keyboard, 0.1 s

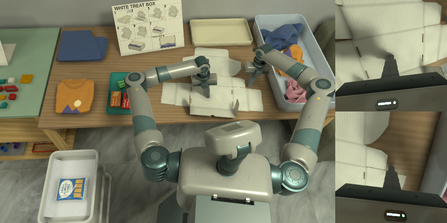R 499 1196 944, 0 100 -1, 100 0 -4, 0. L 246 1205 868, 26 97 -2, 96 -26 -11, 0. Base. Camera 1981, 1 85 53, 100 -1 0

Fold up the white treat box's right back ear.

-
